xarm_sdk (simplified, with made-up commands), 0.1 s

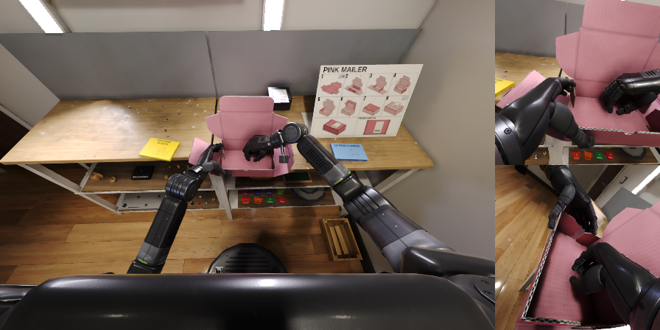R 494 -21 20, 5 19 -98, 22 95 20, 11, tips 15 34 124, 21 60 125, 4 60 125, -12 61 122, -28 63 109. L 464 88 50, 37 -64 -67, -93 -31 -21, 96, tips 15 16 120, 24 -114 119, 4 -110 122, -13 -108 121, -28 -106 101. Base. Head 0 54. Camera 74 0 587, 56 0 -83, 0 -100 0
right.set_servo_cartesian([494.4, -21.4, 20.2, 168.7, 0.5, 166.7])
right.set_gripper_position(100)
right.move_thumb(14.8, 33.9, 124.0)
right.move_index(21.1, 60.1, 125.4)
right.move_middle(4.3, 60.3, 125.4)
right.move_ring(-12.3, 60.8, 121.7)
right.move_little(-27.7, 63.1, 109.0)
left.set_servo_cartesian([464.1, 88.1, 50.0, -162.6, -45.2, -83.9])
left.set_gripper_position(850)
left.move_thumb(15.5, 15.5, 120.2)
left.move_index(23.6, -114.0, 119.4)
left.move_middle(3.9, -110.3, 122.2)
left.move_ring(-12.7, -108.3, 120.7)
left.move_little(-27.8, -106.3, 101.0)
base.move(0.0, 0.0, 0.0)
head.move(-0.1, 54.1)

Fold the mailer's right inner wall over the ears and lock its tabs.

right.set_servo_cartesian([492.4, -22.4, 7.7, 168.8, 0.2, 166.8])
right.set_gripper_position(194)
right.move_thumb(14.7, 22.9, 126.0)
right.move_index(21.1, 60.5, 125.3)
right.move_middle(4.3, 60.4, 125.4)
right.move_ring(-12.3, 61.4, 121.9)
right.move_little(-27.8, 63.1, 109.0)
left.set_servo_cartesian([465.7, 88.3, 46.4, -163.8, -45.2, -83.0])
left.move_thumb(15.5, 11.5, 121.2)
left.move_index(20.6, -109.0, 121.4)
left.move_middle(3.9, -108.3, 123.2)
left.move_ring(-12.7, -107.3, 121.7)
left.move_little(-27.8, -104.3, 102.0)
base.move(0.1, 0.0, 0.0)
